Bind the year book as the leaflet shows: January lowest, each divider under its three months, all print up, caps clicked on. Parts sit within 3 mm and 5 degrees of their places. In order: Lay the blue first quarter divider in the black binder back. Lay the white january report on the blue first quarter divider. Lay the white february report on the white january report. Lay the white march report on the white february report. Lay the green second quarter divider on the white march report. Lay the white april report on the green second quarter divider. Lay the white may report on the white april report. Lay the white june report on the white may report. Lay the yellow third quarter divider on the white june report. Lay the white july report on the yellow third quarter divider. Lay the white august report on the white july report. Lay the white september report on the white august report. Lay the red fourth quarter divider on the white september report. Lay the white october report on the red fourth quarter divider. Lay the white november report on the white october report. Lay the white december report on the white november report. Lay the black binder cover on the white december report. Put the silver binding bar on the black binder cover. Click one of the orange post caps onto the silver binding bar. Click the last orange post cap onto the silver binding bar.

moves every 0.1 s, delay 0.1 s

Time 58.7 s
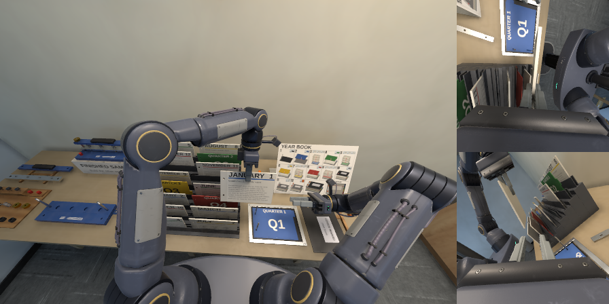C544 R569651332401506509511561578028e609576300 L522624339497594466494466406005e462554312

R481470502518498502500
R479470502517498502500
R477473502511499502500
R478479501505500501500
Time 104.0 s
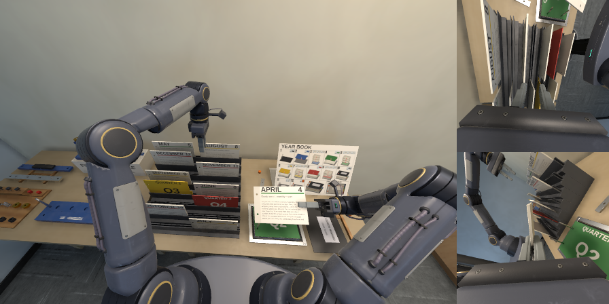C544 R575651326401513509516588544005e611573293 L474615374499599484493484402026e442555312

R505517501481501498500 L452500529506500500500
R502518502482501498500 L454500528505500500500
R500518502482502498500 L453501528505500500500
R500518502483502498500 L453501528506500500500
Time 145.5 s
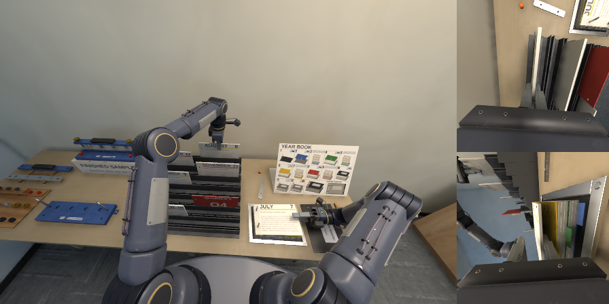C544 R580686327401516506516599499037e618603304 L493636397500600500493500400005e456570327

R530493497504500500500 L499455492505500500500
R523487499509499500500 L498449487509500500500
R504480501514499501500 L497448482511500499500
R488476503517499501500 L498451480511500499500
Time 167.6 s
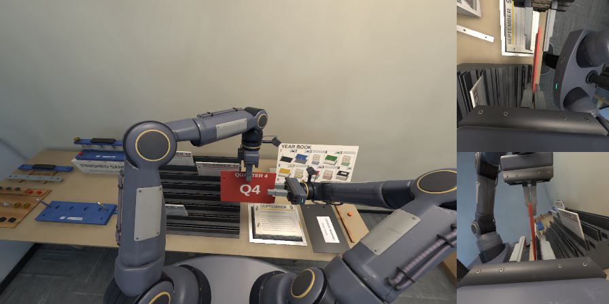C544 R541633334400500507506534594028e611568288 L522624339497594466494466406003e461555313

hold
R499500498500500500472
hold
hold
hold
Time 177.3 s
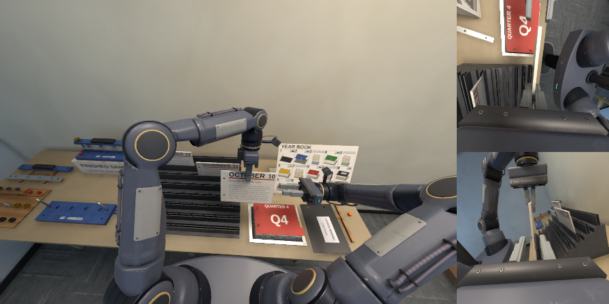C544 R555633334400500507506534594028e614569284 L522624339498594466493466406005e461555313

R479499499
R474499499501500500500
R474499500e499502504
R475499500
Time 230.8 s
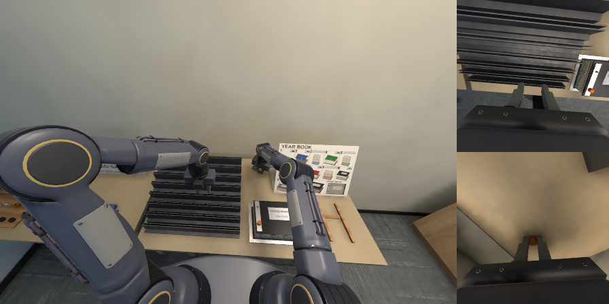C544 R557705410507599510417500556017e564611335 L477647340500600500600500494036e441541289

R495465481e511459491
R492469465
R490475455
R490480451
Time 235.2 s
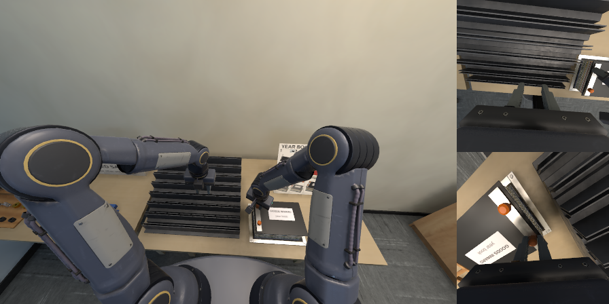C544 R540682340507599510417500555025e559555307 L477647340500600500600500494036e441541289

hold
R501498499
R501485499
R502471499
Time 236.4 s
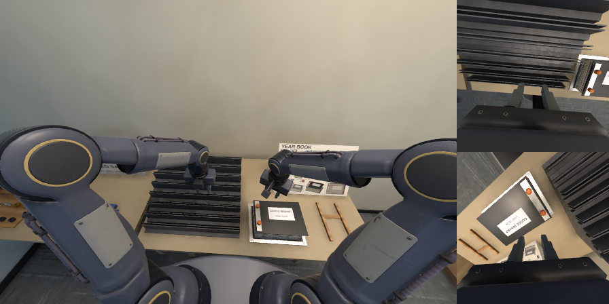C544 R551650340507599510417500556034e576542281 L477647340500600500600500494036e441541289

hold
hold
hold
hold
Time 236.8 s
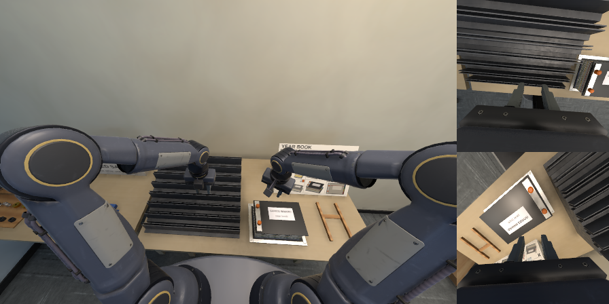C544 R552649339507599510417500556034e577542280 L477647340500600500600500494036e441541289

hold
hold
hold
hold
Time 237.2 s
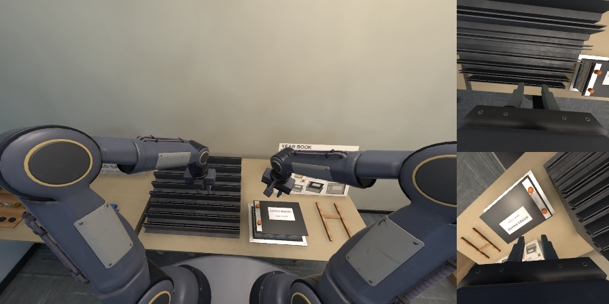C544 R552649339507599510417500556034e577542280 L477647340500600500600500494036e441541289

done
